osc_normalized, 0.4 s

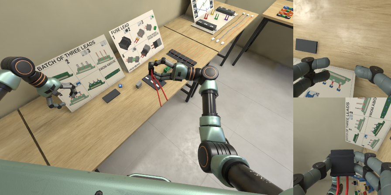R 575 33 303, 10 99 -1, 0 -1 -100, 33, tips 0 -24 145, 12 27 147, -12 25 146. L 440 423 179, 8 -27 -96, -82 53 -21, 37, tips 0 28 129, 12 -27 131, -12 -26 131. Base. Camera 125 10 725, 57 6 -82, 11 -99 0

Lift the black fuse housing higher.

[0.000, 0.000, 0.000, 0.000, 0.000, 0.000, 0.71, 0.000, 0.000, 0.000, 0.000, 0.000, 0.000, 0.000, 0.000, 0.000, 0.077, 0.488, 0.029, 0.377, -0.247, -0.685, 0.41, 0.000, 0.000, 0.000, 0.000, 0.000, 0.000, 0.000, 0.000, 0.000, 0.000, 0.000, 0.000]
